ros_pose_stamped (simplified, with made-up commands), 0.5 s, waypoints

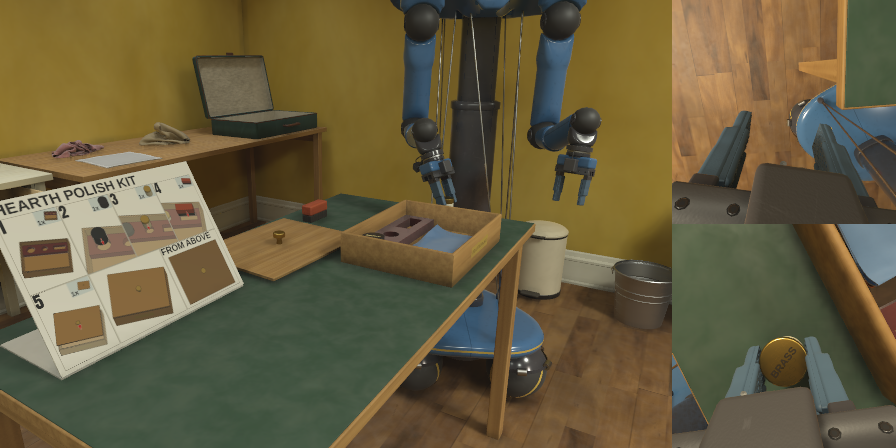R 371 -129 829, 30 32 -90, 72 -69 0, 39. L 386 215 848, 15 -13 -98, -64 -76 0, 60. Base. Camera 1916 -271 1245, -94 -12 -31, -12 99 -1
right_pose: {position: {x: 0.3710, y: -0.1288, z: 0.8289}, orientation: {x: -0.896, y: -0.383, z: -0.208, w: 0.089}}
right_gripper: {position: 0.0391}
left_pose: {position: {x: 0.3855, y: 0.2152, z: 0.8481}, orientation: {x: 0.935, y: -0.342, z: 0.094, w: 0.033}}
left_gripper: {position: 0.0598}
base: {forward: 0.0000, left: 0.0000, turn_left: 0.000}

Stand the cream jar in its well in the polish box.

right_pose: {position: {x: 0.4403, y: -0.1785, z: 0.9081}, orientation: {x: -0.896, y: -0.383, z: -0.208, w: 0.090}}
right_gripper: {position: 0.0294}
left_pose: {position: {x: 0.3856, y: 0.2151, z: 0.8483}, orientation: {x: 0.935, y: -0.342, z: 0.094, w: 0.033}}
base: {forward: 0.0001, left: 0.0001, turn_left: 0.000}
